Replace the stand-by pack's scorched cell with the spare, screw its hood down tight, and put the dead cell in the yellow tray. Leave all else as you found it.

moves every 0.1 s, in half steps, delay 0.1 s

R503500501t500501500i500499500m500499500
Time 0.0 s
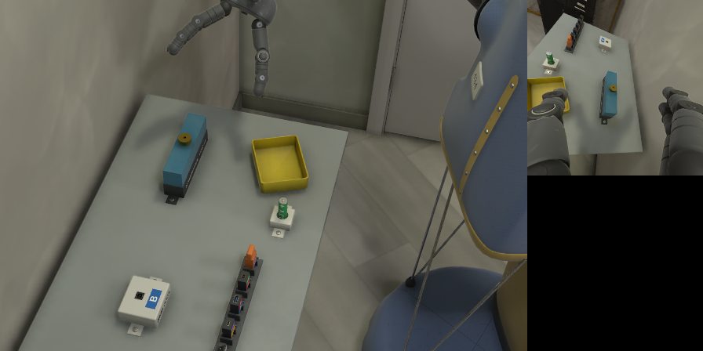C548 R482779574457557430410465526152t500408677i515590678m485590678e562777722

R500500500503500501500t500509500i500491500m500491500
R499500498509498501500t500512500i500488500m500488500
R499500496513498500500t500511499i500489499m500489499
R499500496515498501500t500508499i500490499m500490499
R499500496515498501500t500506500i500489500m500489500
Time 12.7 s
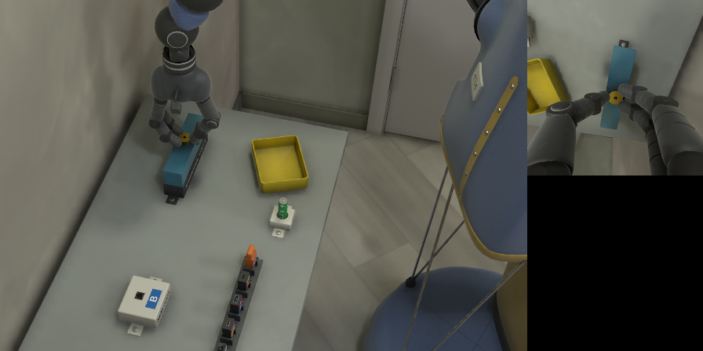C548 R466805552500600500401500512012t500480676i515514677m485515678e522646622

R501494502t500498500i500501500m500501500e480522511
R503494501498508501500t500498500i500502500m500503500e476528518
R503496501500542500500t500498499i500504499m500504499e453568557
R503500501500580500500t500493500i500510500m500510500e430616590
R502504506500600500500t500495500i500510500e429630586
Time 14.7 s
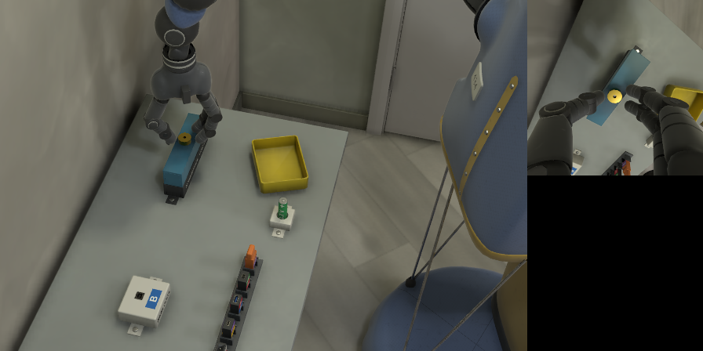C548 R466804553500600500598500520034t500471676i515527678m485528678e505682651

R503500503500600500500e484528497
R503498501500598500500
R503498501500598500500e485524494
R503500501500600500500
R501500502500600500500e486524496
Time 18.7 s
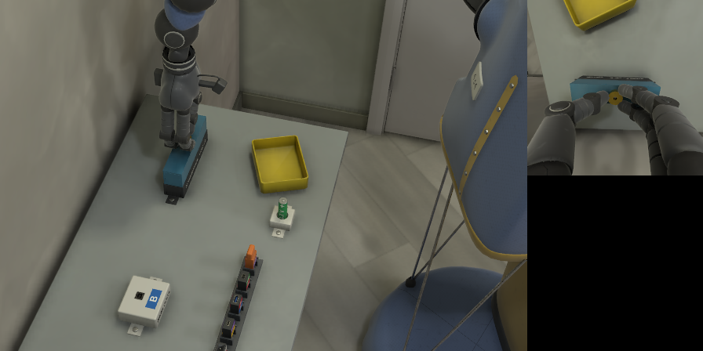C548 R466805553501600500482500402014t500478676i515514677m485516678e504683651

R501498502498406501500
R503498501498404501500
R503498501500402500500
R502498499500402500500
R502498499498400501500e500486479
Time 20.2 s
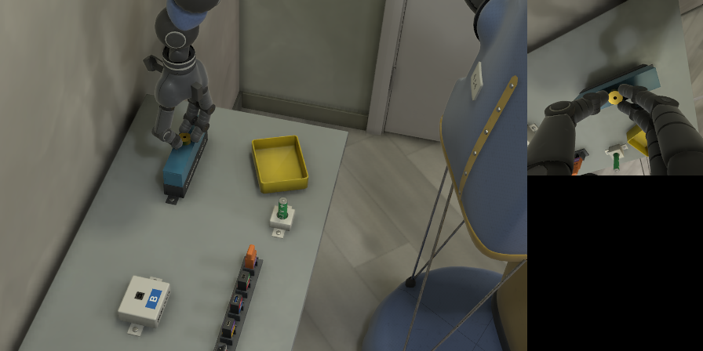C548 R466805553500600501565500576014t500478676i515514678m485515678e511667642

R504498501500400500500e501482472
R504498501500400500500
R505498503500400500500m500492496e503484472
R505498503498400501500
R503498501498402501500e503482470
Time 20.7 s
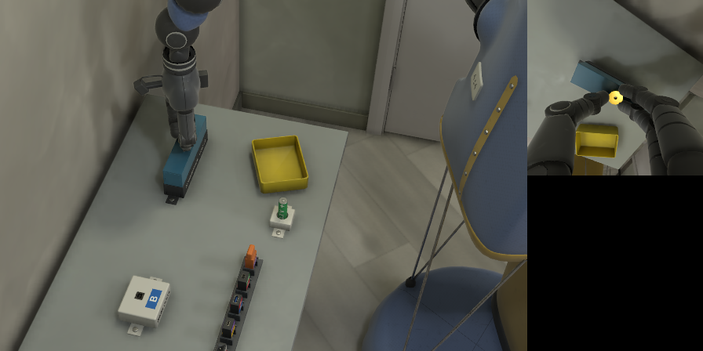C548 R466805552500600501470499596014t500479676i515515678m485516678e514661637

R503498503500402500500
R503498501500402500500
R503498501500402500500e501486464
R503498503500400500500
R503498501500426500500
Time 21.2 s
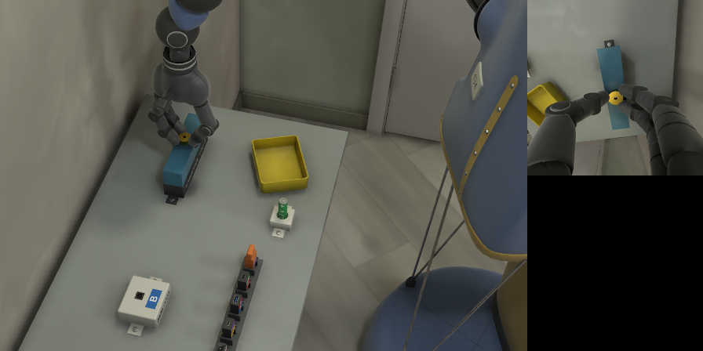C548 R466805552500600500407500536014t500479676i515515678m485516678e517654632

R501498502500466500500
hold
Rt500505498i500498499m500493498
hold
Rt500503499i500499500m500497499
R503496501t500501500i500500501m500501500e485516501
R503494503t500499500i500502500m500502500e482524508
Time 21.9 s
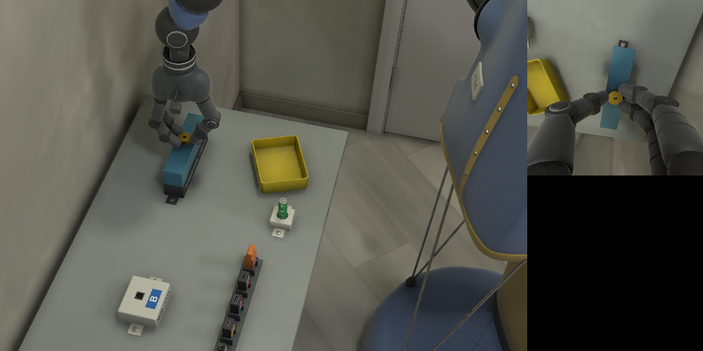C548 R466805552500600500401500512015t500478676i515515678m485516678e519652629

R503494503t500498500i500503500m500503500e480526511
R503494501500524500500t500496499i500504499m500503499e473540519
R501498502500564500500t500493500i500510500m500508500
R501502504500592500500t500496500m500508500
R503500503500600500500
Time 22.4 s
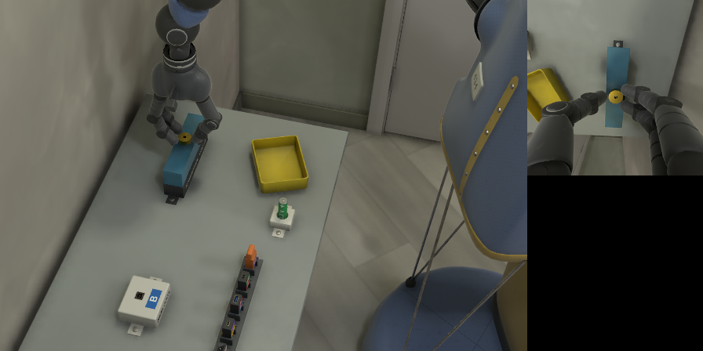C548 R466803552500600500403500524022t500475676i515519678m485520678e515658636

R504500501500600500500i500503500e477532507
R503500501500598500500t500499500
R501498502500598500500
R501500504500598500500e478532505
R503500501500598500500
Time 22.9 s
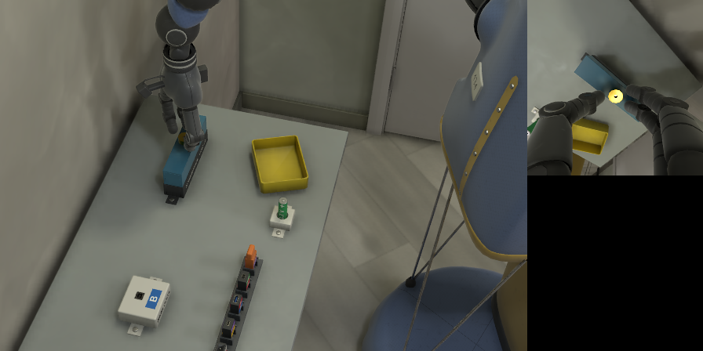C548 R466804553500600500468500595034t500471676i515527678m485527678e512665642

R503500501500598500500e477530501
R503500501500598500500
R503500501500598500500e480530502
R503500503500600500500
R501498502500598500500e481530500
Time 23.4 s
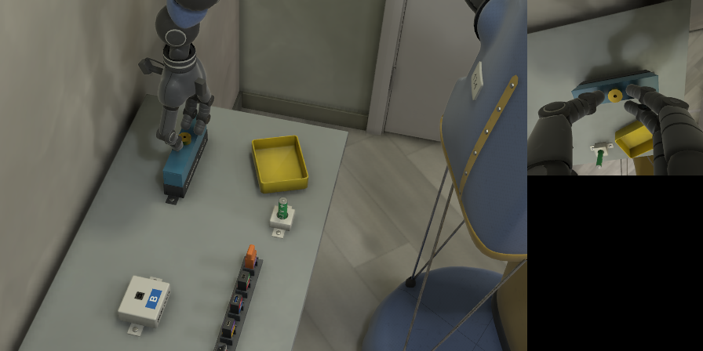C548 R466804553500600500555500583034t500471676i515527678m485527678e509672646

R501500502500600500500
R503500501500598500500e481530500
R503500503500598500500
R503498501500598500500e484526497
R503500501500598500500
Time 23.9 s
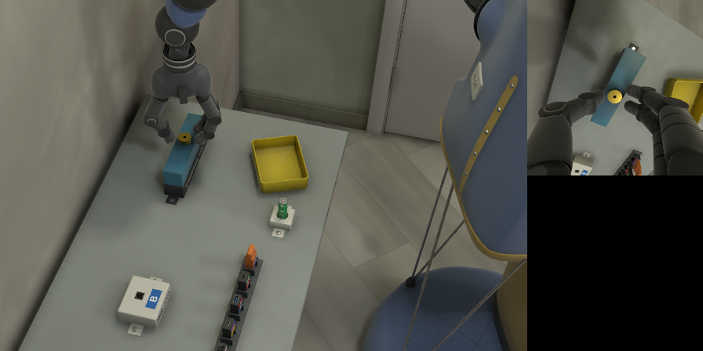C548 R466803552500600500600500507034t500471676i515527678m485527678e507678649

R501500502500598500500e482526497
R501500504500600500500
R503500501500600500500e483530499
R503500501500598500500e484528497
R503498501500598500500
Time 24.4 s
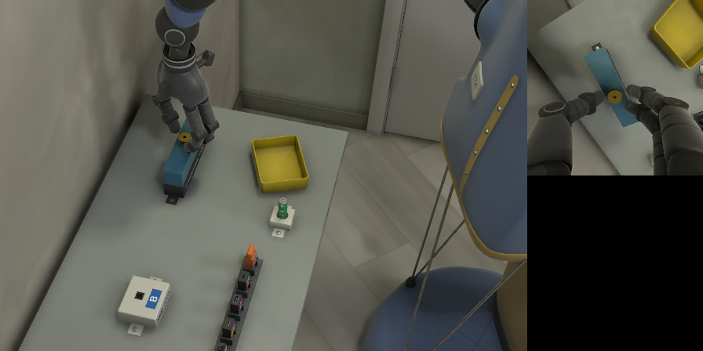C548 R466804553500600500567500425034t500471676i515527678m485527678e504684651

R503500501500598500500e484526497
R503502503500600500500
R501498502500600500500e487524498
R501500502500598500500
R503500501500598500500e486526496
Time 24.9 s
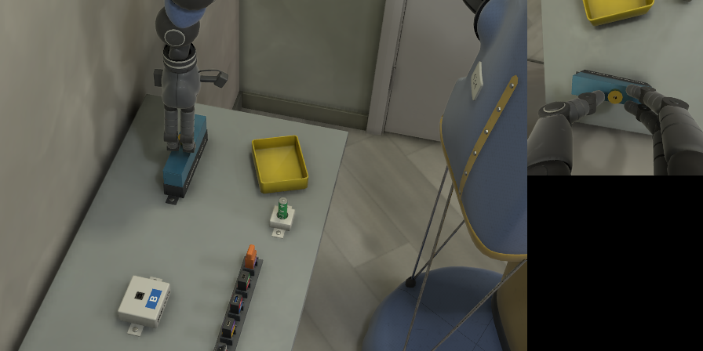C548 R466804553500600500482500402034t500471676i515527678m485527678e503689653

R503500501498598501500e489522497
R503498503498600501500
R503498503500600500500e488522495
R503502501499598498500
R502500499500572500500
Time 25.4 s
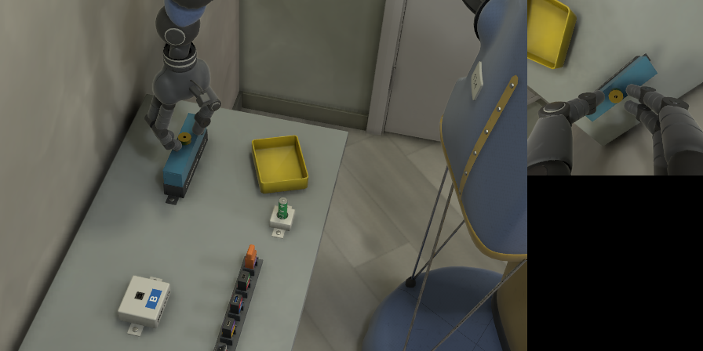C548 R466804553500600500411500454034t500471676i515527678m485527678e501693655

R503500501500534500500
hold
hold
Ri500499500
R501504502t500504500i500495500m500496500e496494487
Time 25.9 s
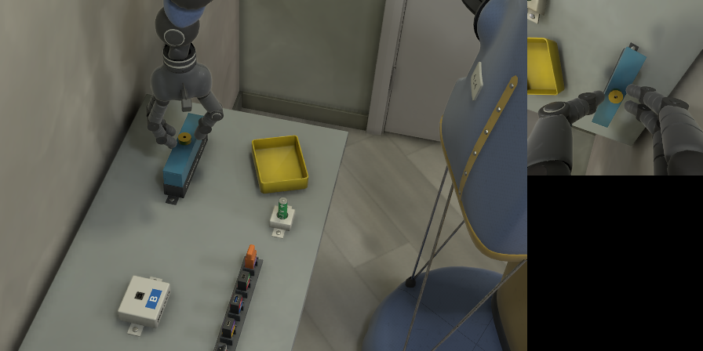C548 R466804552500600500401500486034t500471676i515527678m485527678e501696655

R501506502e497488484
R503504503t500504500i500495500m500496500e496494487
Rt500504500i500495500m500496500
Rt500504500i500495500m500496500
Rt500504500i500495500m500496500
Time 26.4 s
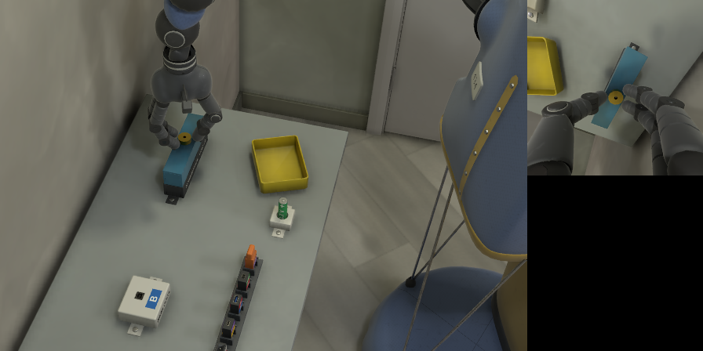C548 R466805553500600500401500486024t500476676i515521678m485523678e501693655

Rt500504500i500495500m500496500
Rt500499500i500495500m500496500
Ri500500499m500496500
R501500502500494500500i500500499m500495500e496498487
R503500501500462500500t500505499i500496499m500499500e500482481
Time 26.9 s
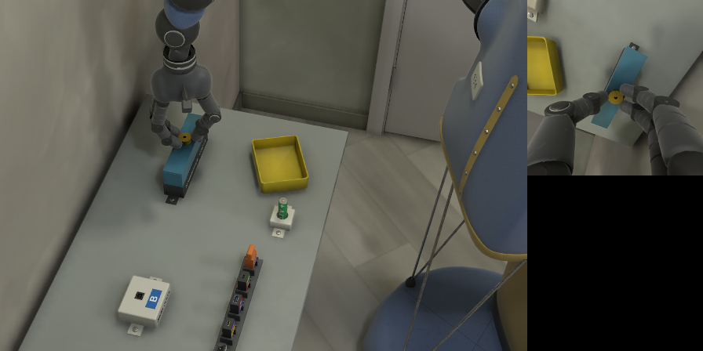C548 R466805553500600500401500486018t500477677i515517679m485517678e501693655

R503498501500428500500t500508498i500493498m500497498
R503498501500410500500e497488484
R501500502498404501500i500493498m500496498e499486484
R503498501498402501500t500508497i500492497m500495498
R503498501500402500500t500509497m500494498
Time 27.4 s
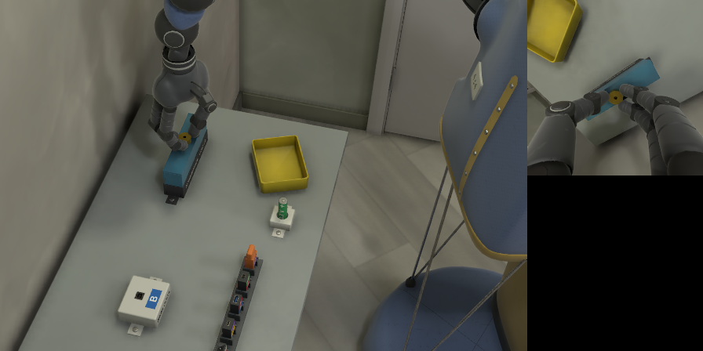C548 R466805553500600500428500431015t500479676i515516678m485516677e503687653

R503498501500402500500i500492497e498486480
R503498501500402500500t500509497
R503498501498402501500e500484479
R503498501498404501500e495496485
R503498501501408502500
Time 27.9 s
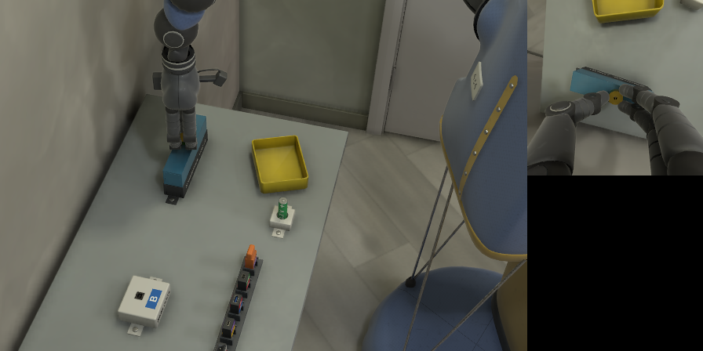C548 R466805553501600500510500400015t500479676i515516678m485516677e505682650

R503498501501406502500
R503498501500404500500
R503498501500402500500
R503498501500402500500e500486479
R504498501498400501500
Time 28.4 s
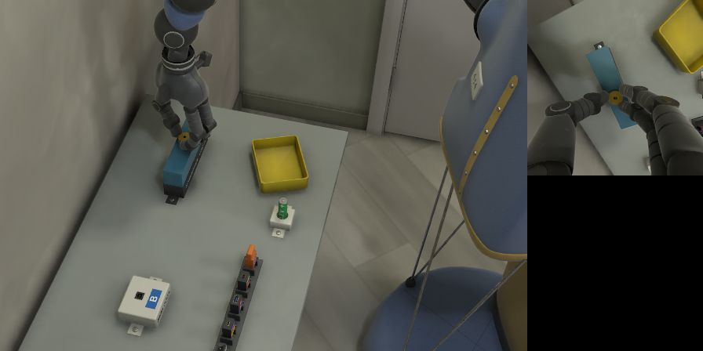C548 R466805553500600501577500436015t500479676i515516678m485516677e506679649

R504498501500402500500e501482479
R503498503500402500500
R503498501500402500500e501482477
R503498503500400500500
R503498503500400500500e500482475
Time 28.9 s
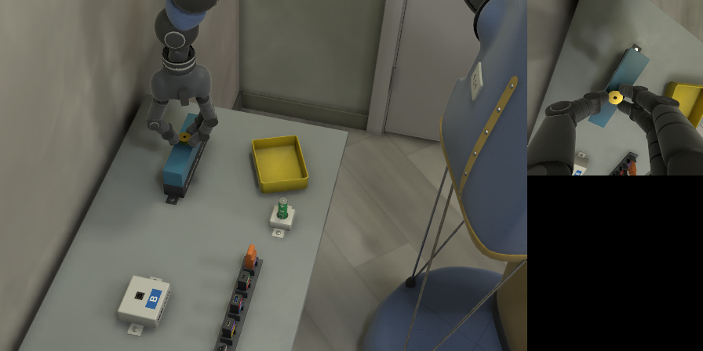C548 R466805552500600500595500531015t500478677i515515678m485515677e508673646

R503498503500402500500
R503498501498400501500e500484475
R503498503498400501500
R503498503500402500500
R503498503500402500500e500484468
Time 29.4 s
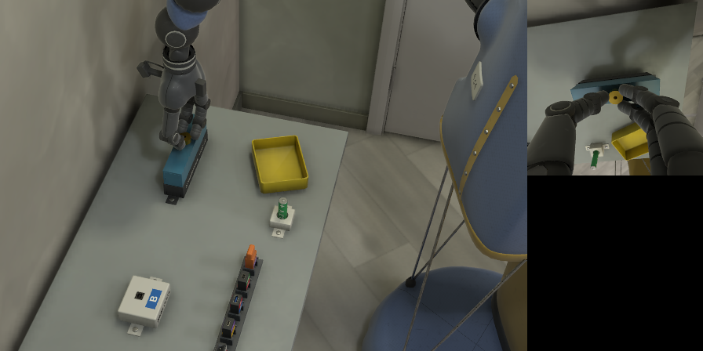C548 R466804553500600500533500594015t500478677i515515678m485515677e511666642

R503498501500400500500
R503498501500400500500
R503498501500402500500e502484468
R503498501498402501500
R503498503498402501500e504482467
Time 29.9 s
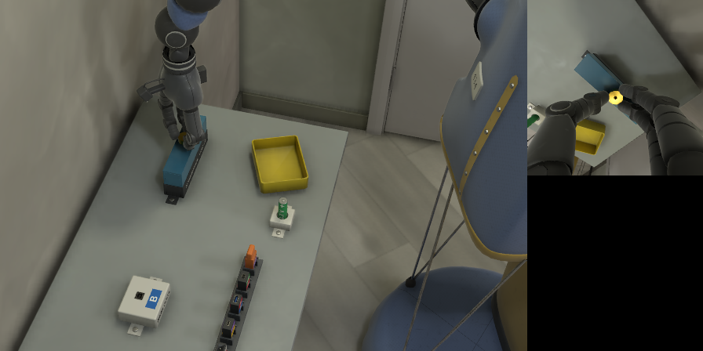C548 R466805553500600500454500589014t500479676i515516678m485515677e514660637

R501498504500402500500
R501498502501400502500
R501498502500426500500
R501498502500466500500
R501498502
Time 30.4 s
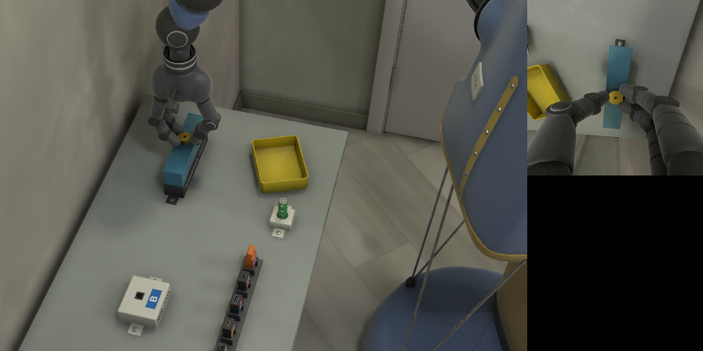C548 R466804553500600500401500515014t500479676i515516678m485516678e518653631

Rt500507497i500494498m500498499
hold
Rt500503499i500497499m500499500
R503496501t500500501i500501500m500499500e485518501
R503494501t500499500i500502500m500501500e482524508
R503494501t500498500i500503500m500503500e480526509
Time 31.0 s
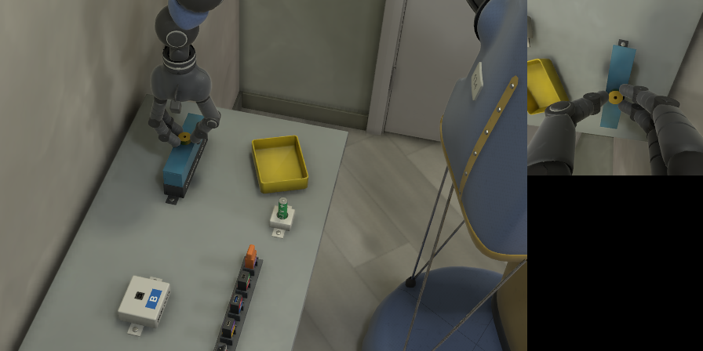C548 R466804553500600500401500512017t500478677i515517678m485517678e518654632

R502496499500524500500t500496499i500503499m500504499e464554531
R503500501500564500500t500493500i500509500m500509500e448590555
R502502506500590500500t500495500m500508500
R501502504500598500500
R504498499500600500500i500503500
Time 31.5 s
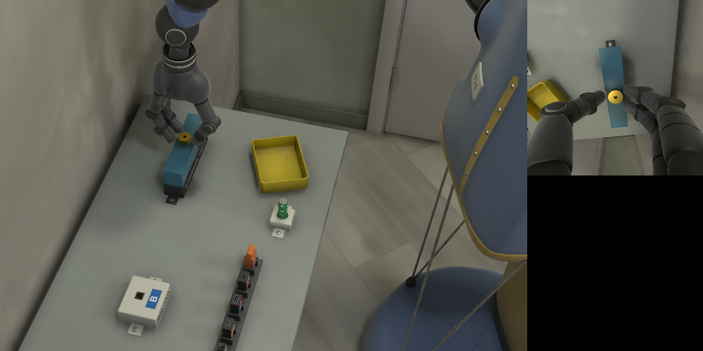C548 R466804553500600500413500549031t500471677i515525678m485525678e511667643

R504498501500600500500
R503500501500598500500m500501500
R501502504500598500500e480530498
R501500504500600500500
R503498501500598500500
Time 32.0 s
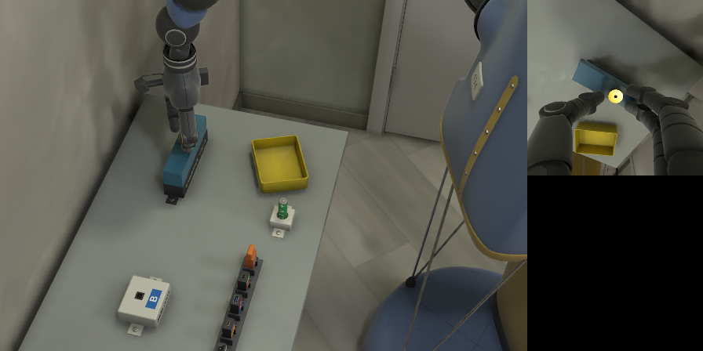C548 R466804552500600500477500597034t500471677i515528678m485527678e508674647

R503500501500598500500e480528498
R503500501500598500500
R503500501500598500500e482526497
R503500501500598500500e487520494
R501500502500594500500e490510489
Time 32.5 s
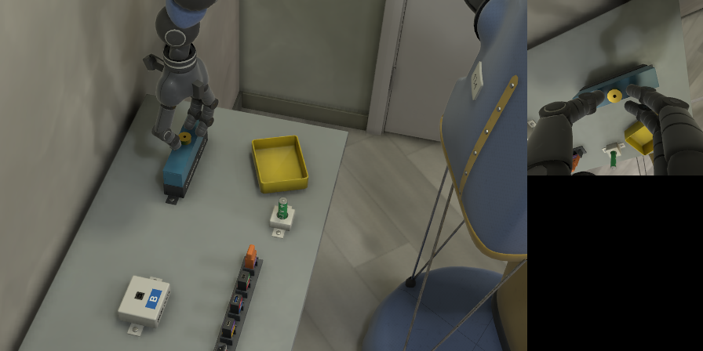C548 R466804552500600500563500578034t500471677i515528678m485528678e506680650

R501500502500592500500
R501498502500594500500e486520496
R503500503500598500500
R503500501500598500500
R503500501500598500500e484526497
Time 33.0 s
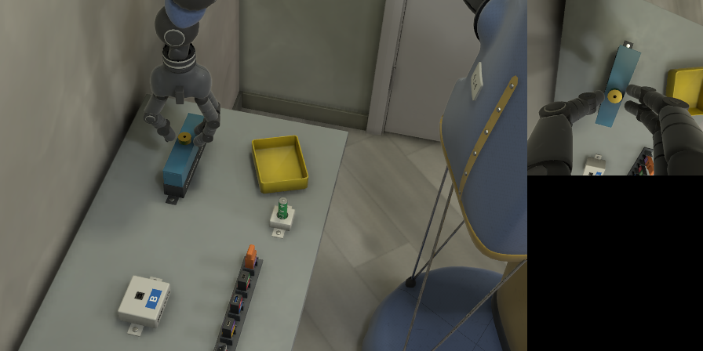C548 R466803552500600500600500492034t500471677i515528678m485528678e505683651

R503500501500598500500
R503498503500600500500e486524496
R503500501500598500500
R501500502500598500500e486524496
R501500502500598500500
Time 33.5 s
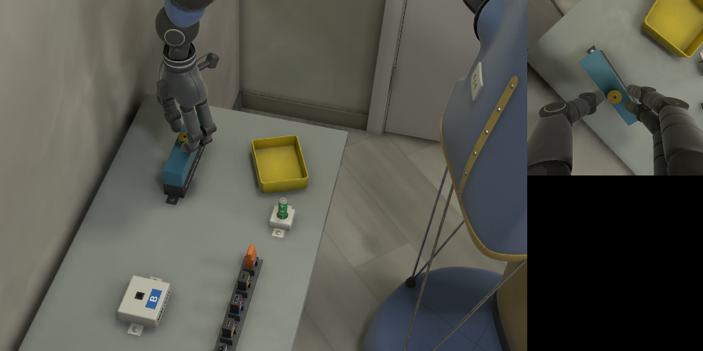C548 R466803552500600500555500417034t500471677i515528678m485528678e503688653

R503498501500598500500e487524498
R503500503500598500500
R503500503500598500500e487526498
R503500501500598500500e488522495
R503498501500598500500
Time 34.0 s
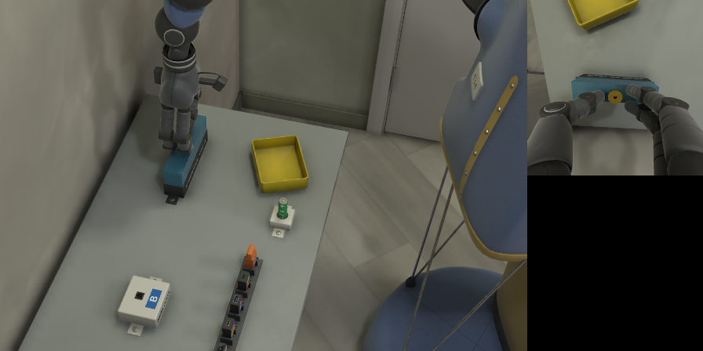C548 R466804552500600500476500403034t500471677i515528678m485528678e501694654

R503500501500600500500e488522495
R503502501500596500500
R503500501500594500500e498490488
R503498501498580501500e502480487
R503496501498546501500
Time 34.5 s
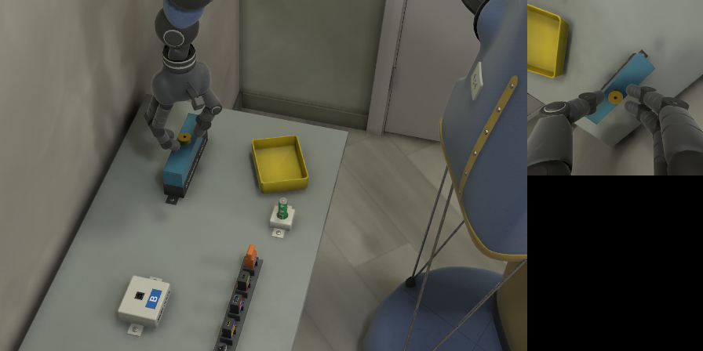C548 R466804553500600500406500466034t500471677i515528678m485528678e500695655

R503500503500514500500
hold
R501498502
hold
hold
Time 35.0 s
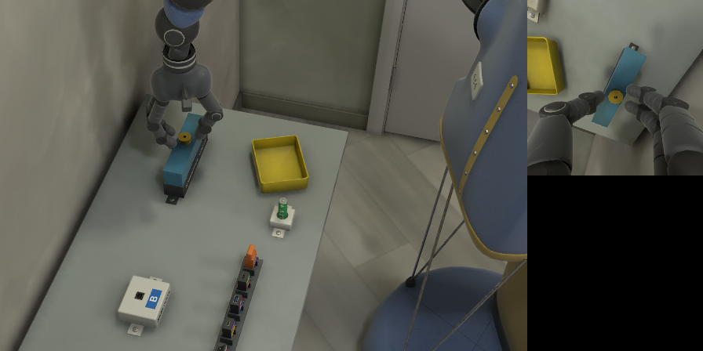C548 R466804553500600500401500486034t500471677i515528678m485528678e501694655

hold
R503498501
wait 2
R501504504t500502500i500498500m500499500e494500489
R501508504t500505500i500495500m500496500e496496487
Rt500505500e496496487
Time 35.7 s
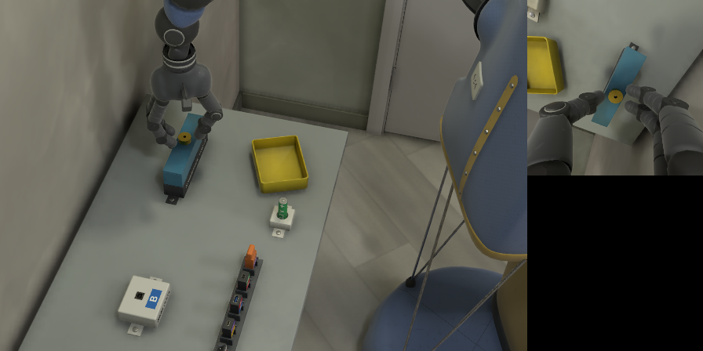C548 R466804553500600500401500486033t500472677i515527678m485527678e501693654

Rt500505500i500495500m500496500
Rt500505500i500495500m500496500
Rt500505500i500495500m500496500
Rt500500499i500495500m500496500
Rt500499499i500495500m500496500
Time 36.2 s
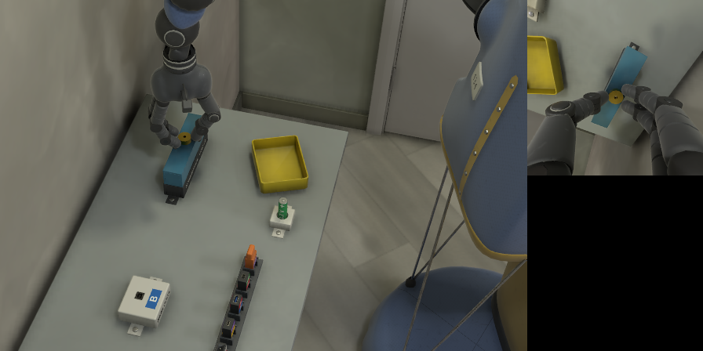C548 R466804553500600500401500486020t500478677i515519678m485521678e502691654

Ri500495500m500496500
R503500501500494500500i500500499m500496500e494500487
R503500501500464500500m500496500e501480483
R503498501500430500500m500495500
R503498501498410501500t500502500i500497500m500499500e501484483
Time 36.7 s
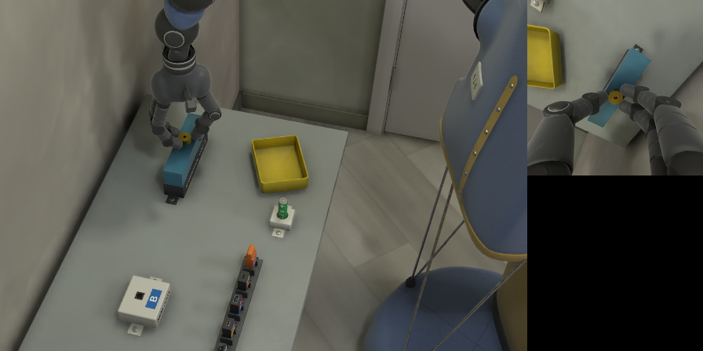C548 R466804553500600500405500468018t500476676i515518678m485516678e502689653

R503500501498404501500t500506498i500493498m500497498
R503498501500402500500t500509497i500491498m500494497
R504498501500400500500e498486480
R504498501500402500500i500491498
R504498501500404500500m500494498e498484480
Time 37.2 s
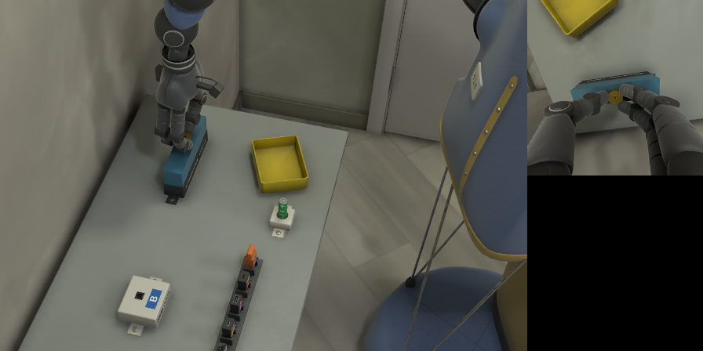C548 R466804553500600500456500410014t500478676i515516678m485515678e504684651

R504498501500408500500i500492497e493500485
R504498501500406500500
R503500503500404500500
R503498503498402501500e498488482
R505498503498400501500
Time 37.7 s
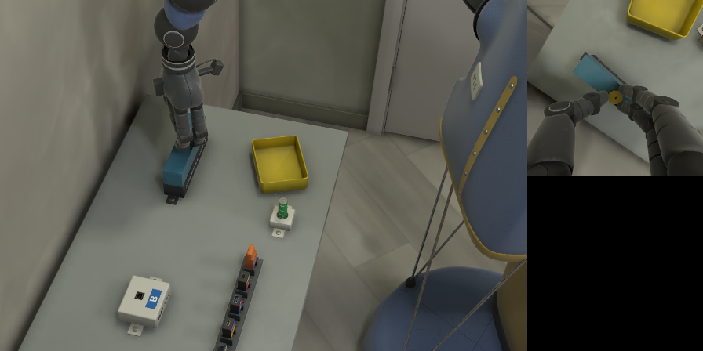C548 R466804552500600500549500413014t500478676i515515678m485514677e505680650

R505498503500400500500
R503500503500402500500e498484475
R503498503500402500500
R503498503500400500500
R503498503500400500500e501484477
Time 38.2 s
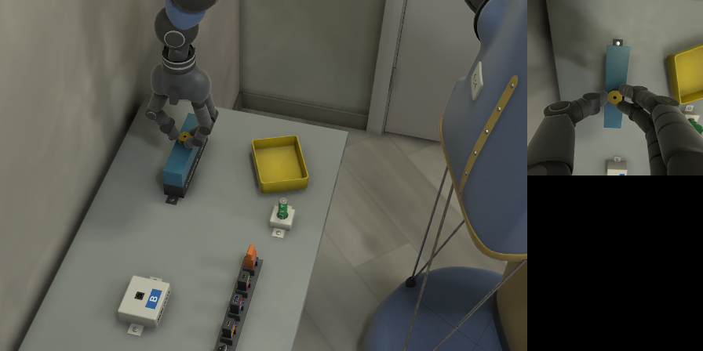C548 R466804552500600500599500486014t500478676i515515678m485514677e508674647

R503498503500402500500
R503498503498402501500e502482474
R503498503498400501500
R503498503500402500500
R501498502500402500500t500509497m500496498e501482470
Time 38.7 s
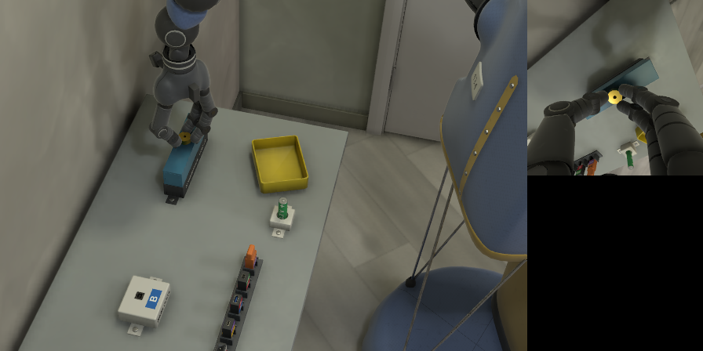C548 R466804553500600500571500570014t500478676i515515678m485514677e511668643

R501498502500402500500
R503498501499400503500
R503498501498400501500e503482472
R501496502500400500500
R501496502500402500500
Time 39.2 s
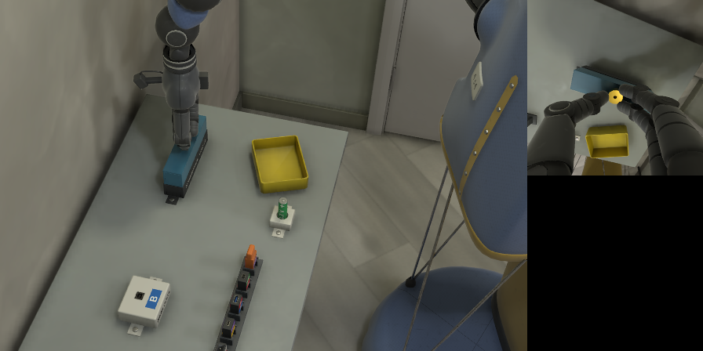C548 R466804553500600500488500599014t500478676i515515678m485514677e514661639

R503496501500402500500e503484470
R503496501498402501500
R503494501498402501500e503482465
R501494502500400500500
R503494501501400502500
